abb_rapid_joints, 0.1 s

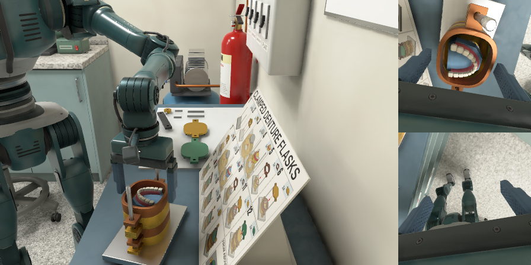R joints 119 47 -94 114 -65 98 -112, 378 -176 1225, 0 0 -100, 0 -100 0, 110. L joints 68 19 -74 67 -112 89 -11, 556 113 956, 0 -1 -100, -83 -56 0, 102. Torso joints 502. Base. Camera 1038 -150 1347, -69 58 -43, 65 76 0
T_ROB_R: MoveAbsJ [119.2,47.1,-94.4,113.7,-64.8,97.5,-112.5], vmax, fine, tool0;
T_ROB_R: g_MoveTo 110.0;
T_ROB_L: MoveAbsJ [68.4,19.4,-73.6,67.2,-111.8,89.4,-10.8], vmax, fine, tool0;
T_ROB_L: g_MoveTo 102.4;
Set_torso [501.7];
Set_base [0.0,0.0,0.0];

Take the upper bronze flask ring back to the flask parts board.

T_ROB_L: MoveAbsJ [68.1,19.3,-73.8,66.9,-112.0,88.9,-10.9], vmax, fine, tool0;
Set_base [0.0,0.1,0.0];
